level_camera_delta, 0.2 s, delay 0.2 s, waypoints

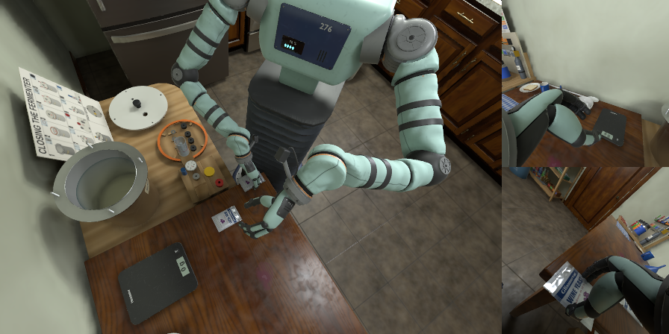R 65 852 361, 0 100 0, 50 0 -86, 52, tips 13 7 104, 18 72 105, 4 72 105. L 27 505 126, -69 71 14, 19 -1 98, 32, tips 13 -17 105, 18 -61 105, 4 -62 105. Base. Camera 868, 7 90 44, 100 -7 0

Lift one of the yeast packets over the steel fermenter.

R496500504486500491515t500492500i500508500m500508500 L500500499500500500501t500500500i500499500m500500500 B500500500
